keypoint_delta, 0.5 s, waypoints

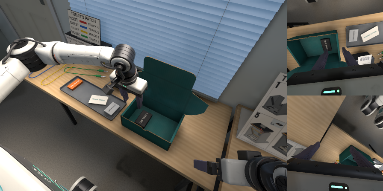R 253 475 127, 3 94 34, -100 0 8, 128. L -24 511 395, 9 98 15, -86 0 51, 60. Base. Camera 634, 3 76 65, 100 -4 0

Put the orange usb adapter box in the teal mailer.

R500500500500500500500500500 L377512575504499496491500502 B500500500
